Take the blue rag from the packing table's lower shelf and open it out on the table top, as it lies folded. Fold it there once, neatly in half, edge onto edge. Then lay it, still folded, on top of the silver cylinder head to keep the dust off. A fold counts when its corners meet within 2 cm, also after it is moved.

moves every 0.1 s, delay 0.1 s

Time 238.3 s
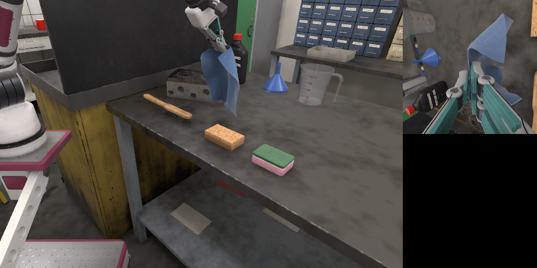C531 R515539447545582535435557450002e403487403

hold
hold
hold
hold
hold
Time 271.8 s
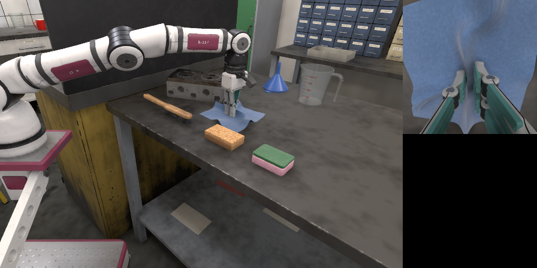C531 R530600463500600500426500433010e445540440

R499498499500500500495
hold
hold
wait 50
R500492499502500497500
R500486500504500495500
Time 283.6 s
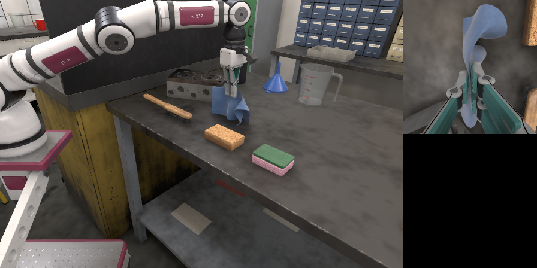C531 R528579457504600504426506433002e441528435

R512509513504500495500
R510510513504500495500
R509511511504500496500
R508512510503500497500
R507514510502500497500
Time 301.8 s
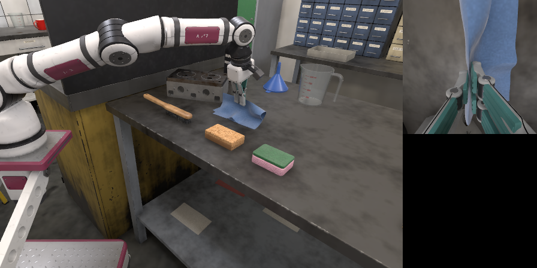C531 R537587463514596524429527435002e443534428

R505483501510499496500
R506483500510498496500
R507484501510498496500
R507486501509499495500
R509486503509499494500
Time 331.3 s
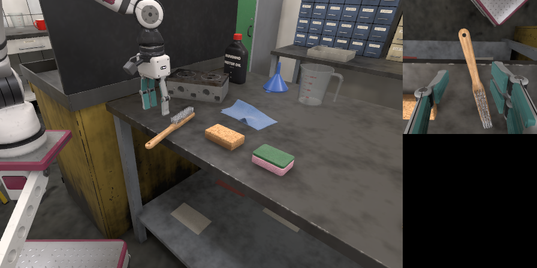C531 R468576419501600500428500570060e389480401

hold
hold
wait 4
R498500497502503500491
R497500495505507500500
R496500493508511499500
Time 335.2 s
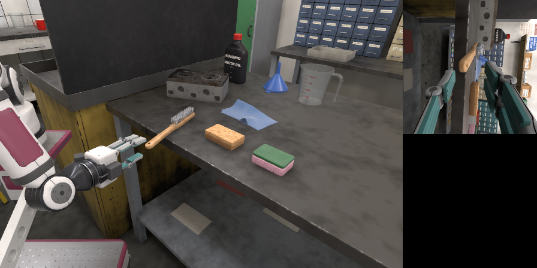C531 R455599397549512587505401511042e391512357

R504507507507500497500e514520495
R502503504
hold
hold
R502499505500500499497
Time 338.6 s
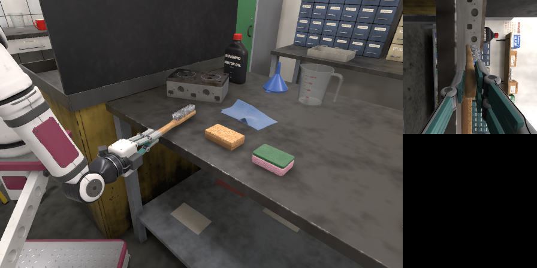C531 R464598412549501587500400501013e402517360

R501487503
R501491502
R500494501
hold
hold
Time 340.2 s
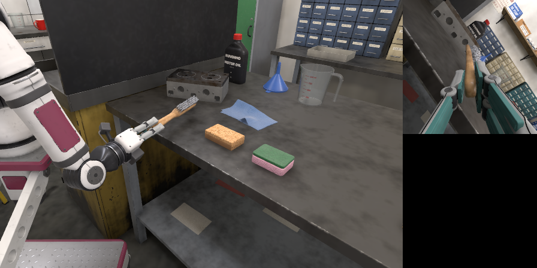C531 R465591414549500587556423468013e402511366

R500498500520500533500
R500499500520500533500
R499499500520500533500e503500502
R499499500519500533500
R499498499519500533500
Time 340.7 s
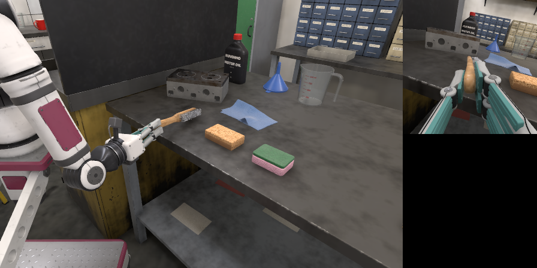C531 R465591414549500587586486451013e404510369

R500498500519499533500
R499499500519499533500
R499499500519500533500e502500502
R500499499519500533500
R500499499519500534500
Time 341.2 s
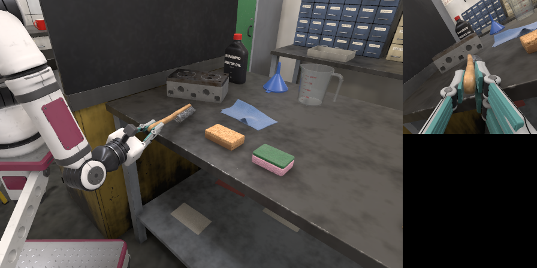C531 R465591414549500587573556460013e406509371

R500498500519500534500
R499498500520500533500
R499498499520501533500e501500501
R499498499519500532500
R499498500515500524500
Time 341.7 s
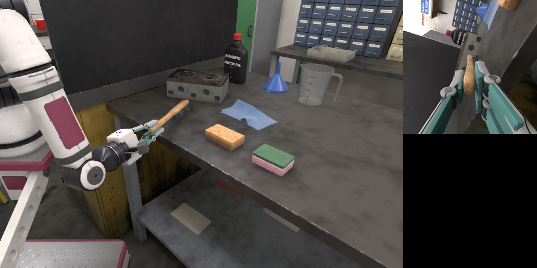C531 R465591414549500587521597488013e408509373

R500499500510500516500
R500498500505500508500
hold
R499498499501500500500
R499499499
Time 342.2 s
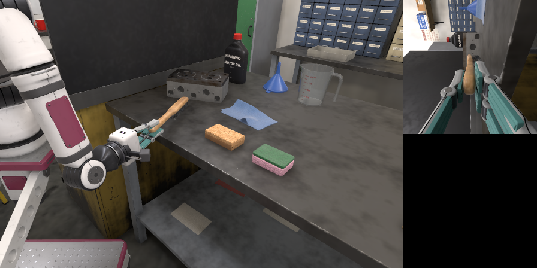C531 R465591414549500587500600500013e409509374

hold
R499501500
R499503500
R499505500
R499505499
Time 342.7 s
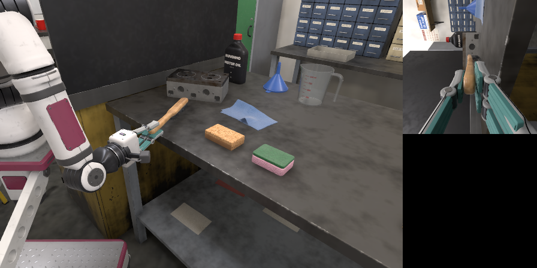C531 R465593414549500587500600500013e409510373

R499504499
R499503499
R500502500
R500501500
R499500500
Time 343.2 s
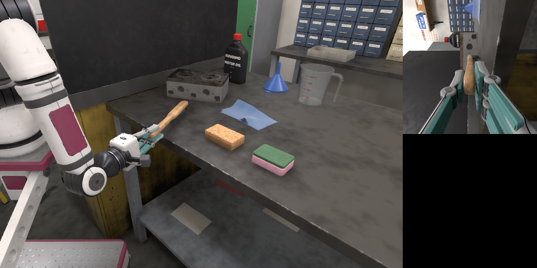C531 R465595414549500587500600500013e410512372

hold
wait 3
R500499500
R500500500501501500500
R500500500
R500500499
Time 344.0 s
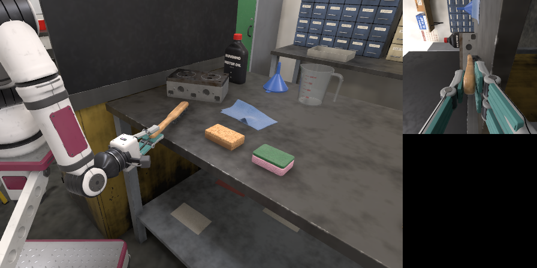C531 R465596414550500587500600500013e411513372

R500501499500500500500
R499501500
R499500500
R499500499
R500501499
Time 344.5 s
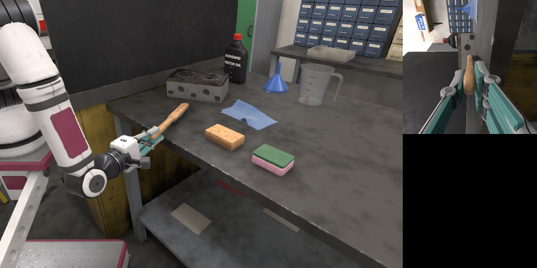C531 R465597414550500587500600500013e411513372

R500498500
R499497500
hold
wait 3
R500499500
R500500499501499499500
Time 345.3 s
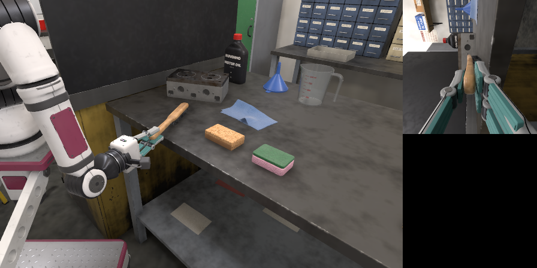C531 R465597414550500587499600500013e411513372

R500500499
hold
R499499500
hold
hold
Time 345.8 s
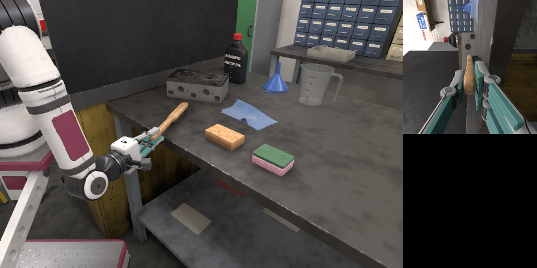C531 R465598414549499587500600501013e412515371

hold
hold
R499499500499500500510
R499499500498500501513
hold
R500498500499500500510
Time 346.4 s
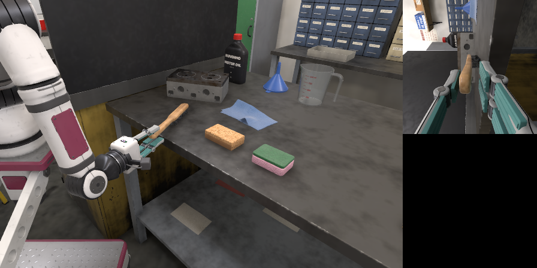C531 R465598414549501587500600499026e411514372

hold
hold
hold
R499499498500500500503
R496499494
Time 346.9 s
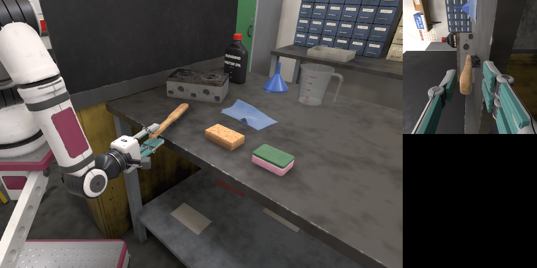C531 R465598414549501587500600499039e411513372

R493499488
R489498482
R487498477501500500504
R486498476
R486499477
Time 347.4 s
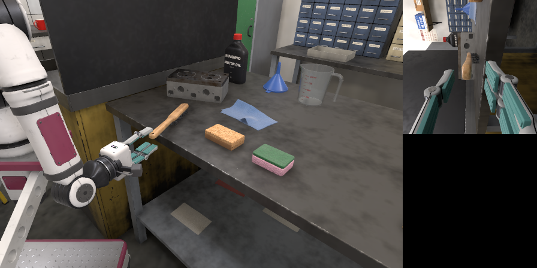C531 R460598405549501587499600499043e409514369

R489499482
R493499488
R497499494
hold
hold
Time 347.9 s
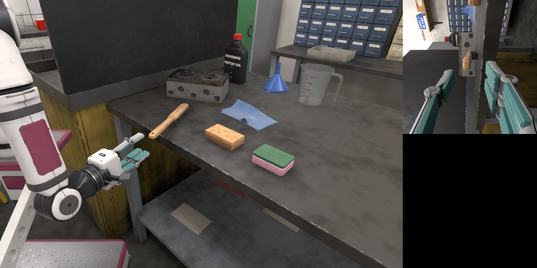C531 R456598399549501587499600500043e406515366

R499498500
R499497500
R498493497
R497488495498500496505
R498490496490500481500
R499496499480500465500e490499493
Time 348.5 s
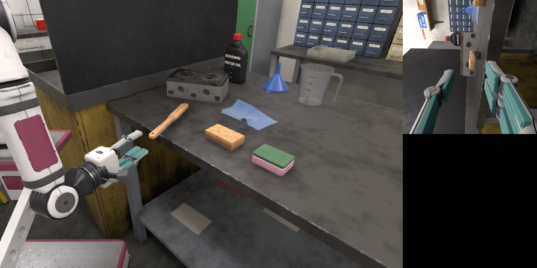C531 R456594397549501587506600496043e404513366

R499499500476500458500
R499499500475500456500
R500499500475500456500
R500499499475500457500
R499498499475500457500e490501491
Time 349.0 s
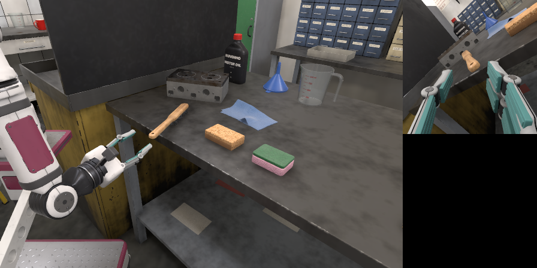C531 R456594397550500587573555458048e400513363

R499498500475500456500
R500499500474500456500e496501497
R500499500474500457500e501500502
R499499499474500457500
R499499499475500457500e500500500
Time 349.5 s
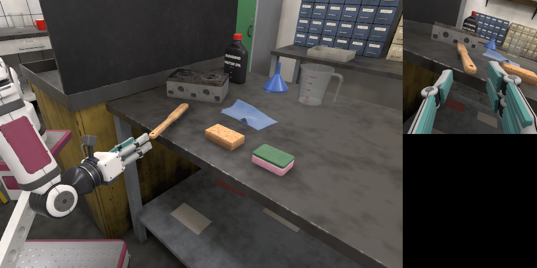C531 R456594398550500587581463454048e397513360

R499499500475499456500e503501501
R500499501474499456500
R500498499475500456500e499500500
R500498499475500456500e502500502
R500499500475500457500
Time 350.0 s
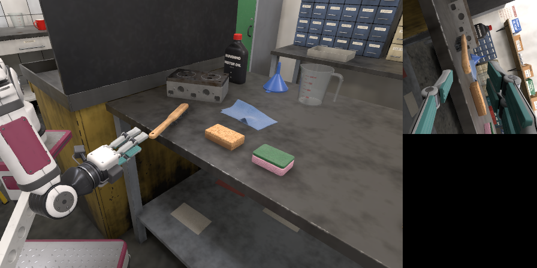C531 R456594397549500587520403489048e397513360

R499499499475500457500e499500499
R499499499474500456500e502499501
R500498500475500459506
R500495501482499474500
R500492501487498491500
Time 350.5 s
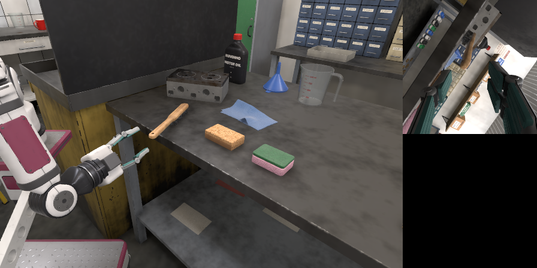C531 R456594397550501587446422532054e396513360

R500488501487497498500
R500485502484496499500
R501484502483496499500
R501484501483497499500
R501484501483497499500
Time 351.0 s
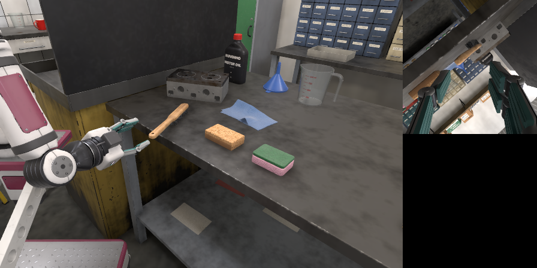C531 R456588398545523586440437548054e393500370

R500485502483496499500
R501485503483496499500
R502485503483496500500
R502486505483495500500
R503488507484495500500
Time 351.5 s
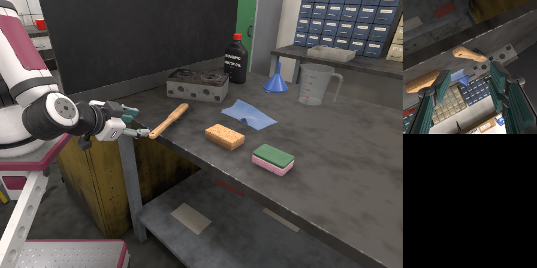C531 R457580400539550577435456561054e387485387

R504489509484495500500
R505489510484494500500
R506490512483493501500
R507492514483493502500
R507494517484493502500
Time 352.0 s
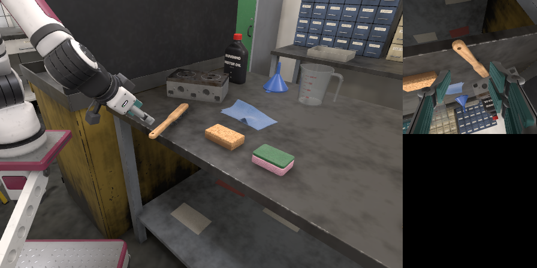C531 R460575406530572562427475564054e382477402

R508496520485493503500
R509497522485492503500
R511498523485491503500
R511499524486492504500
R511499524486492504500
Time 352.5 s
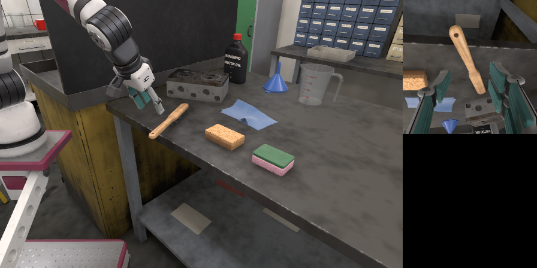C531 R465574418518589542419489558054e382474413

R511498524485491504500
R510498524485491504500
R510499524486492504500
R510498524486492504500
R510498522486492503500
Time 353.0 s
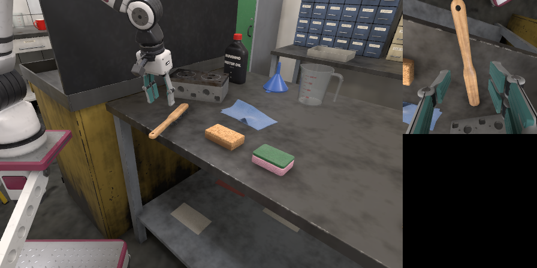C531 R471574431506598518411497546054e387475422

R509498519488493503500e514506511
R506499515491495502500
R504499510494496501500
R502498505497498501500
hold
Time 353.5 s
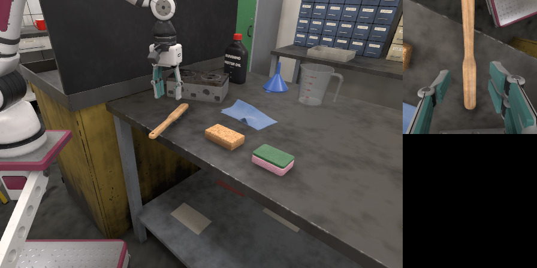C531 R475574440501600500407501536054e394478428

R499498499500500500500
hold
hold
hold
R501507504500499500497
R503516509
